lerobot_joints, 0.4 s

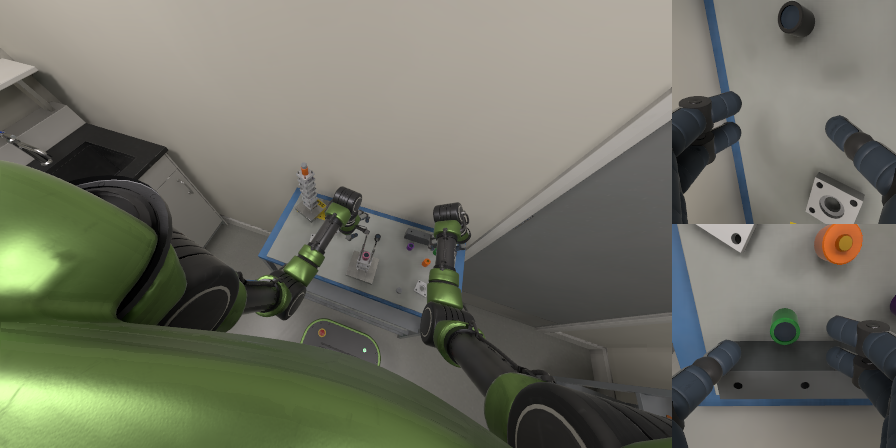R joints -4 17 76 -40 -92 -93, 580 -255 75, 0 0 -100, -9 100 0, 58, tips 0 -39 145, 12 37 146, -12 36 146. L joints -12 8 92 7 -109 -7, 548 83 92, 45 -29 -84, -82 22 -52, 57, tips 0 38 145, 12 -37 147, -12 -37 147. Torso joints 772. Base. Camera 96 23 910, 46 17 -87, 34 -94 0
{"right_j1.pos": -4.2, "right_j2.pos": 17.5, "right_j3.pos": 75.9, "right_j4.pos": -39.8, "right_j5.pos": -91.9, "right_j6.pos": -92.7, "right_grip.pos": 46, "right_thumb_x.pos": 0.0, "right_thumb_y.pos": -38.6, "right_thumb_z.pos": 145.0, "right_index_x.pos": 11.5, "right_index_y.pos": 36.6, "right_index_z.pos": 146.3, "right_middle_x.pos": -11.5, "right_middle_y.pos": 36.5, "right_middle_z.pos": 146.4, "left_j1.pos": -11.7, "left_j2.pos": 7.6, "left_j3.pos": 92.2, "left_j4.pos": 7.1, "left_j5.pos": -108.8, "left_j6.pos": -7.1, "left_grip.pos": 45, "left_thumb_x.pos": 0.0, "left_thumb_y.pos": 37.5, "left_thumb_z.pos": 145.3, "left_index_x.pos": 11.5, "left_index_y.pos": -36.6, "left_index_z.pos": 146.6, "left_middle_x.pos": -11.5, "left_middle_y.pos": -37.2, "left_middle_z.pos": 146.8, "t1.pos": 771.6, "forward.pos": 0.0, "left.pos": 0.0, "turn_left.pos": 0.0}

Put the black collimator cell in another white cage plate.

{"right_j1.pos": -4.2, "right_j2.pos": 17.5, "right_j3.pos": 75.9, "right_j4.pos": -39.8, "right_j5.pos": -91.9, "right_j6.pos": -92.7, "right_grip.pos": 46, "right_thumb_x.pos": 0.0, "right_thumb_y.pos": -38.8, "right_thumb_z.pos": 145.0, "right_index_x.pos": 11.5, "right_index_y.pos": 36.9, "right_index_z.pos": 146.4, "right_middle_x.pos": -11.5, "right_middle_y.pos": 36.5, "right_middle_z.pos": 146.5, "left_j1.pos": -14.3, "left_j2.pos": 16.2, "left_j3.pos": 80.6, "left_j4.pos": 23.8, "left_j5.pos": -108.5, "left_j6.pos": 31.7, "left_grip.pos": 46, "left_thumb_x.pos": 0.0, "left_thumb_y.pos": 37.1, "left_thumb_z.pos": 145.4, "left_index_x.pos": 11.5, "left_index_y.pos": -36.2, "left_index_z.pos": 146.7, "left_middle_x.pos": -11.5, "left_middle_y.pos": -36.8, "left_middle_z.pos": 146.8, "t1.pos": 771.6, "forward.pos": 0.0, "left.pos": 0.0, "turn_left.pos": 0.0}
